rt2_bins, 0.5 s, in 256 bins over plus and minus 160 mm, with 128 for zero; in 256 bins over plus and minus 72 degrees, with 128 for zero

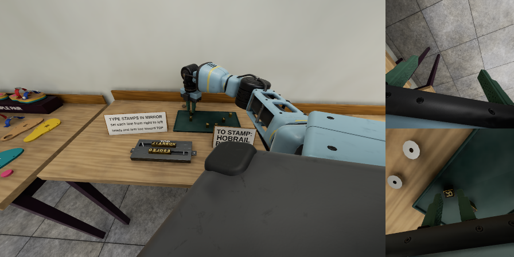R 564 -566 44, 0 -1 -100, -100 3 0, 27. L 419 285 313, 0 0 -100, 0 100 0, 110. Base. Head -52 41. Camera 165 -67 458, 46 -59 -66, -79 -61 0

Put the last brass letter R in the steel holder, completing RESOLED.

0 128 128 120 128 128 128 255 128 128 128 128 128 128 0 128 128 128 128 128
